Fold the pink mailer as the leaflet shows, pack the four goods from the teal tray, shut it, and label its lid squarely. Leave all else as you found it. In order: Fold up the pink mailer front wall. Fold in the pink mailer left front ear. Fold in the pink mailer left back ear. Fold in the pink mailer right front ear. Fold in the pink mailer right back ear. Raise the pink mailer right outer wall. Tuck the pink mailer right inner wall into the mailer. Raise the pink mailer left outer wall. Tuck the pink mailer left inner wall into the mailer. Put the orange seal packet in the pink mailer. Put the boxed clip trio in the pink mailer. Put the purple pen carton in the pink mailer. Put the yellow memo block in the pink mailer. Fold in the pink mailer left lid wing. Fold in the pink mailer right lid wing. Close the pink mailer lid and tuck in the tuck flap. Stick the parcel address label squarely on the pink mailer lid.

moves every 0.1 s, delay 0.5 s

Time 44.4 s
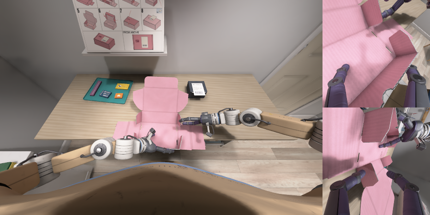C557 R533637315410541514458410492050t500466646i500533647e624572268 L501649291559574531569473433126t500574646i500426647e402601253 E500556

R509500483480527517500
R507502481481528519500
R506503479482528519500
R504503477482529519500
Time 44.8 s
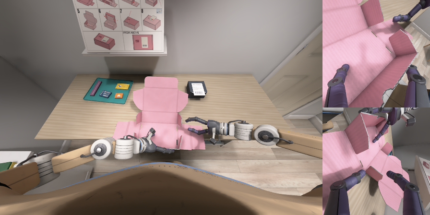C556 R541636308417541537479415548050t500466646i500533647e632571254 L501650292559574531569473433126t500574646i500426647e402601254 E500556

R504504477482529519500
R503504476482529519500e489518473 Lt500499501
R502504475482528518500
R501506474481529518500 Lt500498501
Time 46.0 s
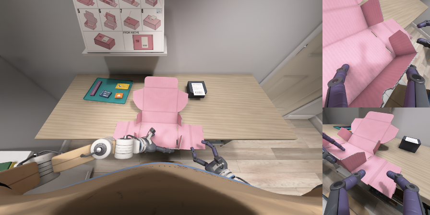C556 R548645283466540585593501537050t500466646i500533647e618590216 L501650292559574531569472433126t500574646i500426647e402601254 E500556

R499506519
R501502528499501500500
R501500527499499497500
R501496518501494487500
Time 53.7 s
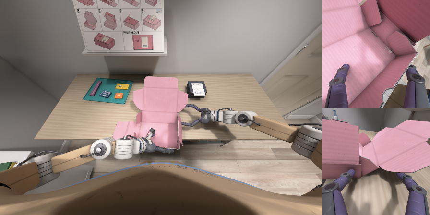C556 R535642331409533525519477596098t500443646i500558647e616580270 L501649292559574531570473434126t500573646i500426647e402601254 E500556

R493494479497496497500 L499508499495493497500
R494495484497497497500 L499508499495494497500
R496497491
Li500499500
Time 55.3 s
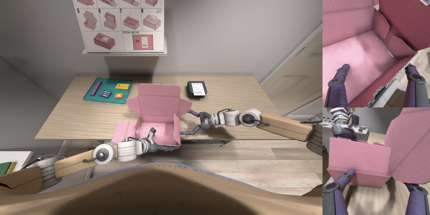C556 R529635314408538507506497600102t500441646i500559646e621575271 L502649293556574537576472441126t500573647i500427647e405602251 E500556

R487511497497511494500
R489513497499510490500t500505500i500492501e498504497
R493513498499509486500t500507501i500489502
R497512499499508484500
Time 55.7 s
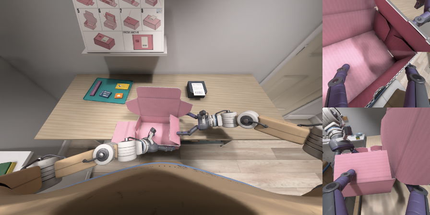C556 R524635312407535511517515597102t500441646i500560646e620579267 L502649293556574537576472441126t500573647i500426647e405602251 E500556

R502508501499511487500i500492501 Li500498500
R505503503499515492500t500501500i500497500
R507501504499517495500t500499500i500500499
R507500504500518495500i500501500
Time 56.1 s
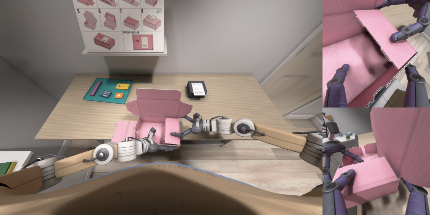C556 R520641312415547524535516592097t500443646i500557647e619581266 L502650293556574537576472441126t500573647i500426646e405602251 E500556

R507498501502520495500t500503500i500500499
R505496498504520494500t500499500i500505500
R505496496504520493500i500505499
R504496494503519493500t500498500 Lt500499500
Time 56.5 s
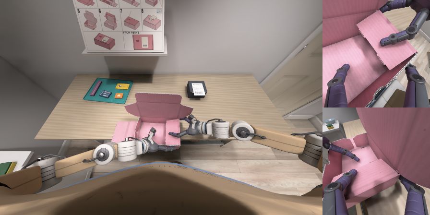C556 R522643314428559538554512583092t500444646i500553647e619583263 L503649293556574537576472441126t500573647i500426647e405602251 E500556

R503498495502513495500e486517486
hold
Lt500499501
Li500498499
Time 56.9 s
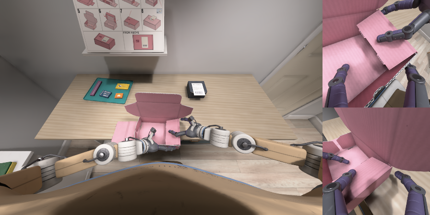C556 R524642314446562557576505565098t500441646i500556647e617589256 L502649293556574537576472441126t500573647i500426647e405603251 E500556

R500499501501501500500t500509500i500493500
R500499500501507499500t500515500i500487500
R501499498500514498500i500487500
R501500496499517498500t500509500i500487500
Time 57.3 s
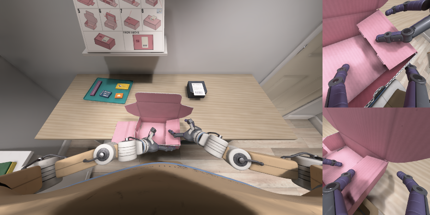C556 R526642313456563563583502556101t500440646i500558646e613593253 L503649293556574537576472441126t500573646i500426647e405603251 E500556

R502501497499517498500i500488500 Lt500499500
R503502498500517498500t500505500i500488500
R502502498500517497500t500508500i500488500 Lt500500499
R501504500500514497500t500510500i500488500e458514484
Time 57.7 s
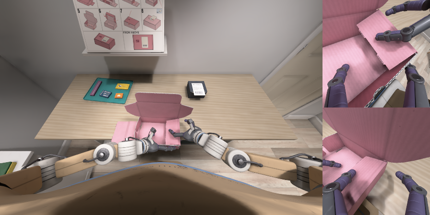C556 R526642312462564567588501548082t500449646i500548646e608597249 L502649293556574537576472441126t500573647i500426647e405603251 E500556

R501506503500509497500t500512500i500488500e469509487
R501506505501507497500t500512500i500488500e477506491 Lt500499501
R501506506501507497500t500499500i500488500e479504493
R501505505501506497500i500488500e481502493 Lt500498501
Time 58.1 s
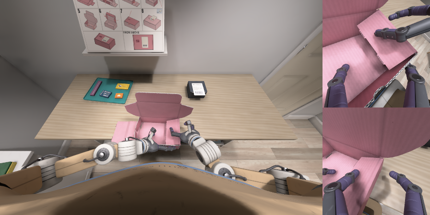C556 R527642311479565573596501526066t500452646i500534646e592606242 L503649293556574537576472441126t500573646i500426647e405603252 E500556

R501505503502505497500t500504500i500498499e484502492 Lt500498501
R501505503502504497500t500512499i500495496e486502492
R501504503502504497500t500517498i500490494e487502493 Lt500498501
R501504503502504498500t500515498i500489495e487501493
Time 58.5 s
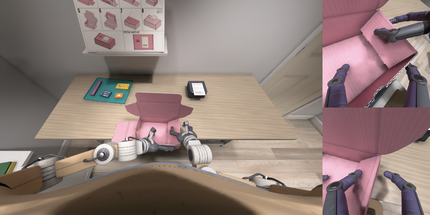C556 R527644313490565575599498515044t500460646i500521647e582609238 L503649293556574537576472441126t500574646i500426647e406603251 E500556

R501504504502504498500t500515497i500488496e487500493
R501504504503504498500t500513498i500491498e487500494
R501503503503504498500t500511498i500492498e488500495
Ri500491498
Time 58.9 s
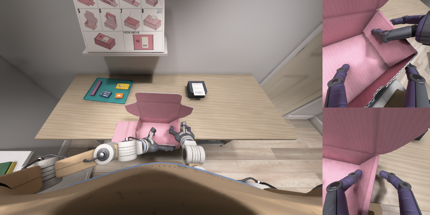C556 R527647314496564577599494509032t500464645i500512643e576610235 L503649293556574537576472441126t500573647i500426647e406603251 E500556

hold
R502502503i500490496
hold
R502502503500501500500t500512498i500487494
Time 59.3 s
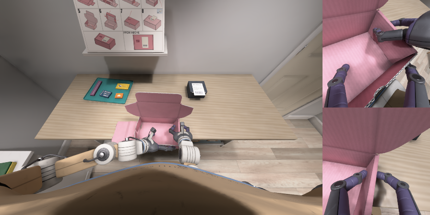C556 R527648315501562579600492504017t500472644i500506641e570610232 L503649294556574537576472441126t500573647i500426647e406603252 E500556

R502503502500505504500t500519494i500479488e495500494 Lt500499500
R503503502500509509500t500520494i500478487e492499488
R504504502500510512500t500522493i500476486
R504503502501510512500
R503503502501507507500 Li500497499
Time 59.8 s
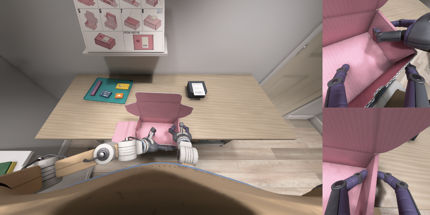C556 R527648315502561579600493502016t500472645i500505642e570610232 L503649294556574537576472441126t500573647i500426647e406603252 E500556

Ri500478487
Lt500498501
hold
hold
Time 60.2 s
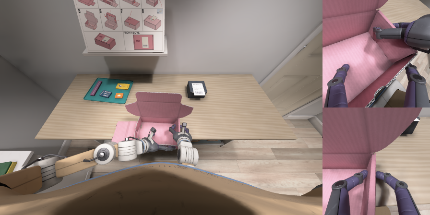C556 R528649315502561579599509490014t500473644i500504642e568609227 L503650294556574537576472441126t500574646i500426647e406603252 E500556

R503503502500505504500 Lt500498501
R503503502500508509500
R503503501500510511500
R503503501500510511500
hold
R503502502500503502500
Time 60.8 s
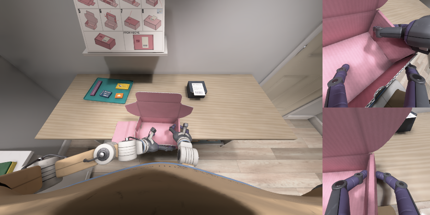C556 R528649315503561579598513487014t500473644i500504642e568609227 L503650294556574537576472441126t500573647i500426647e406603252 E500556

hold
Lt500499500
hold
hold
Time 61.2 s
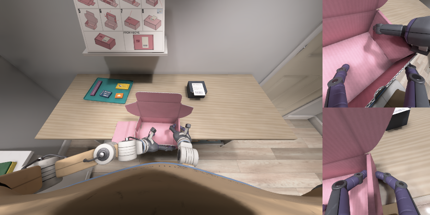C556 R528649314502561579594526477014t500473645i500504642e567609225 L503649294556574537576472441126t500573647i500426647e406603252 E500556

R503500502
R503499502
R503498502
R503497502500502501500 Lt500498501
hold
Ri500477485
hold
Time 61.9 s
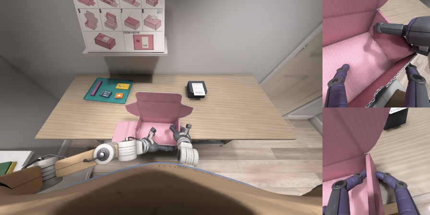C556 R528649314503561579594526477014t500473645i500504642e567609225 L503649293556574537576472441126t500574646i500426647e406603252 E500556

hold
R499499501498495497500t500511497i500488493
R495500500495489494500t500501500i500499500
R492502498494487493500t500499500i500501500
R490504497493487492500i500499500 Li500497499
R491505497492491492500t500499500
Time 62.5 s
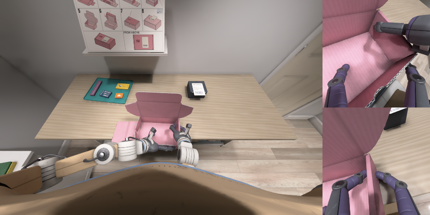C556 R528649314503562579594526476014t500473645i500504642e567609225 L503649293556574537576472441126t500574646i500426647e406603252 E500556

R493506496491496493500
R494506496490498493500t500499501i500501501
R494506496490498493500t500502501i500495499e472497505
R495504497493499495500t500506499i500489496e478497501
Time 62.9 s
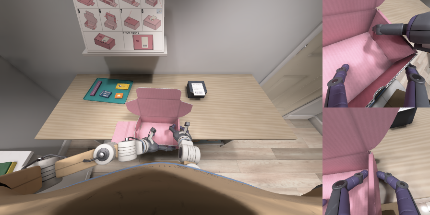C556 R526650314497567574598516489021t500472645i500510644e568609227 L502650293556574537576472441126t500573647i500425646e405603251 E500556

Li500498500
Rt500503499i500489496
Rt500500501i500492497
Rt500499501i500493498 Lt500499500i500498499
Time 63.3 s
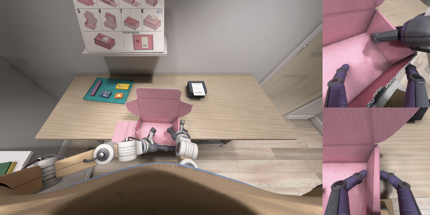C556 R524652312501576565600504494029t500470645i500516647e559609230 L503649293556574537576472441126t500573647i500425646e405603251 E500556

Ri500490497
Rt500508497i500479491
Rt500517494i500468483
Rt500521492i500464479
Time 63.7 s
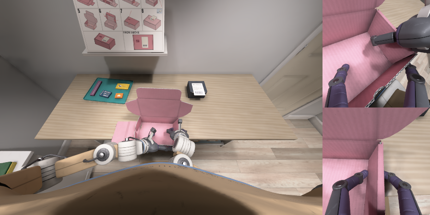C556 R524653312503579562600501494026t500473645i500516647e557608230 L503649293556574537576472441126t500573647i500426647e405603251 E500556

Rt500519494i500464479 Lt500498501i500498499
hold
R496498499500499501500t500516495 Li500499499
R497498499501499505500t500514495 Lt500498501
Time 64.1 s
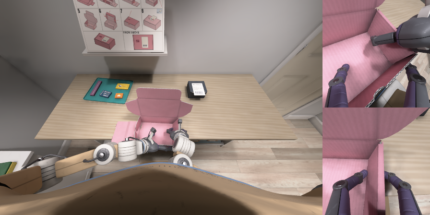C556 R524653312503579562600501494022t500476645i500514646e557608230 L503649293556574537576472441126t500573646i500426647e405603251 E500556

R499497498501499508500
R500496498501499510500 Li500502501
R500496499501500511500i500471481
R500496499501500511500t500516493i500469480 Li500503502
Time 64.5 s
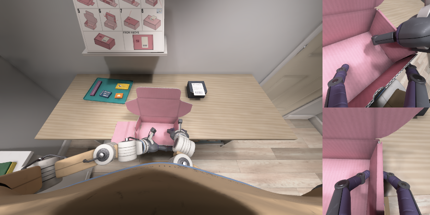C556 R524653312503579562600501494015t500480644i500512645e557608230 L502649293556574537576472441126t500573647i500424646e405603251 E500556

R500495498501499511500i500470481 Li500504502
R500494498502499511500t500515494
R500494498502499510500t500515494i500471482 Lt500499500i500505502
R500494498501499507500 Li500505503
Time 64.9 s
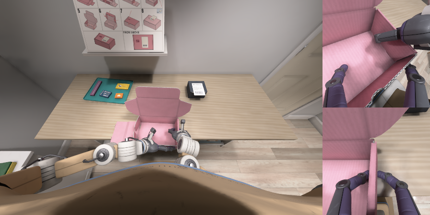C556 R525654312495578562599512494008t500481644i500506644e565609226 L502650293555575537576472442126t500573647i500423645e405603251 E500556

Rt500517493 Li500506503
R498495499501500502500 Li500506503
Rt500519492 Li500506503
Lt500498501i500507503
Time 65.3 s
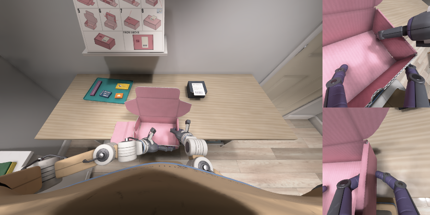C556 R526654311483576563596526494004t500483644i500503644e574609222 L502649293555575537576472442126t500573647i500423645e405603251 E500556

R498494499
R498494499501500500500 Li500507502
R498495500502499495500 Li500508502
R497496500503499489500 Lt500497501
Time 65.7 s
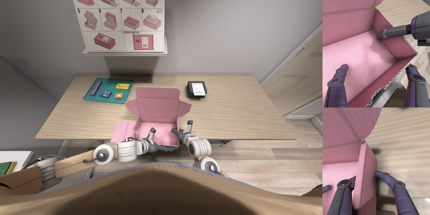C556 R526654311480575563595529494004t500482645i500503644e575609221 L502650293555575537577473442126t500574646i500424646e406603251 E500556

R497497500503499486500 Li500508503
R497498500502499485500e477501512
R497499500502499485500 Li500509504
R498500500503499486500
